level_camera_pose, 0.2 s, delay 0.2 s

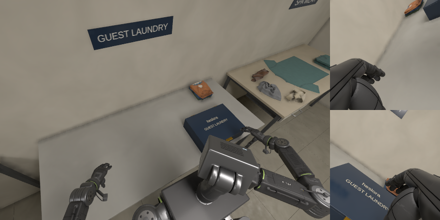R 575 854 499, -32 90 30, -42 -42 80, 81, tips 12 -11 103, 17 89 104, 3 89 106, -11 90 102, -23 85 87. L -270 854 239, 2 98 18, -13 18 -98, 81, tips 12 11 103, 18 -88 105, 3 -89 105, -11 -91 102, -24 -88 86. Base. Camera 1116, 4 77 64, 100 -5 0
R644713375468590530458458580081t500500500i500500500m500500500r500500500l500500500 L433713310502598518487518402081t500500500i500500500m500500500r500500500l500500500 B500500500

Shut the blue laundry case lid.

done
